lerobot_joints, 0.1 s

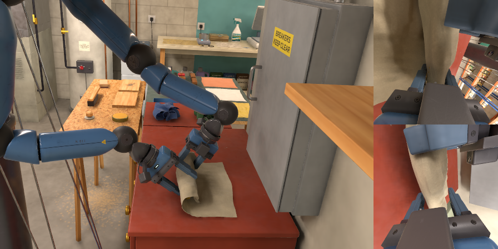R joints -19 -17 107 -24 -41 -60, 489 -134 974, 80 0 -60, 60 1 80, 63. L joints -25 46 28 13 -102 -66, 492 -26 965, -52 0 -86, -86 0 52, 43. Torso joints 844. Base. Camera 417 -979 1530, 7 91 -40, 100 -5 6
{"right_j1.pos": -19.5, "right_j2.pos": -17.3, "right_j3.pos": 106.5, "right_j4.pos": -24.1, "right_j5.pos": -40.5, "right_j6.pos": -59.6, "right_grip.pos": 66, "left_j1.pos": -24.7, "left_j2.pos": 45.7, "left_j3.pos": 28.2, "left_j4.pos": 12.5, "left_j5.pos": -102.3, "left_j6.pos": -65.5, "left_grip.pos": 46, "t1.pos": 843.7, "forward.pos": 0.0, "left.pos": 0.0, "turn_left.pos": 0.0}

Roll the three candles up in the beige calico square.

{"right_j1.pos": -18.9, "right_j2.pos": -15.8, "right_j3.pos": 104.2, "right_j4.pos": -23.9, "right_j5.pos": -39.6, "right_j6.pos": -59.8, "right_grip.pos": 61, "left_j1.pos": -24.6, "left_j2.pos": 45.4, "left_j3.pos": 28.8, "left_j4.pos": 12.7, "left_j5.pos": -102.6, "left_j6.pos": -65.6, "left_grip.pos": 38, "t1.pos": 843.8, "forward.pos": -0.1, "left.pos": 0.1, "turn_left.pos": 0.0}
